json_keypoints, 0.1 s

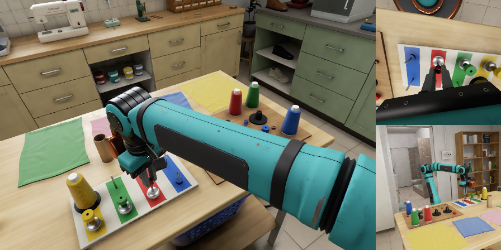R 431 33 89, 0 0 -100, -10 99 0, 15. Camera 68 211 579, 58 -53 -63, -71 -71 -6
{"arm": {"points": [430.9, 33.0, 209.4, 432.9, 15.5, 89.5, 429.3, 50.2, 89.4]}}

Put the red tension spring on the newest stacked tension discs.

{"arm": {"points": [430.7, 33.2, 207.5, 432.5, 18.8, 87.5, 429.6, 47.2, 87.4]}}
